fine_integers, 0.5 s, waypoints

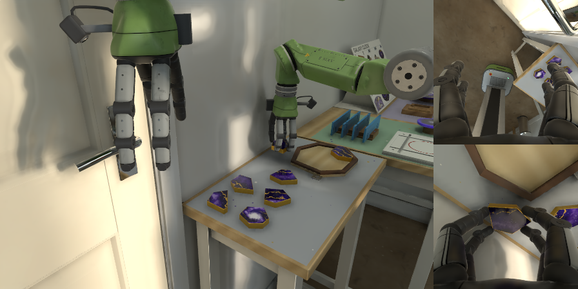R 522 -494 54, 4 -2 -100, -31 95 -3, 49, tips 18 -32 147, 18 33 147, -18 33 147, -18 -30 147. L 646 51 293, 0 0 -100, 24 -97 0, 126, tips 18 74 147, 18 -74 147, -18 -74 147, -18 74 147. Base. Camera 481 375 432, 25 -88 -41, -97 -26 -2
52236,-49394,5402,-4924,30644,-424,4881,1849,-3196,14687,1842,3285,14673,-1842,3307,14692,-1842,-2966,14656,64623,5073,29256,31150,3806,-73,12610,1842,7400,14657,1842,-7407,14654,-1842,-7407,14654,-1842,7408,14654,0,0,0

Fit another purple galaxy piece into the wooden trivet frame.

48693,-50725,5331,-18397,25315,-369,3441,1847,-2745,14625,1842,2650,14598,-1842,2749,14607,-1842,-2464,14555,64580,5110,29224,31188,3737,-28,12610,1842,7401,14657,1842,-7409,14653,-1842,-7409,14653,-1842,7408,14653,60,39,4
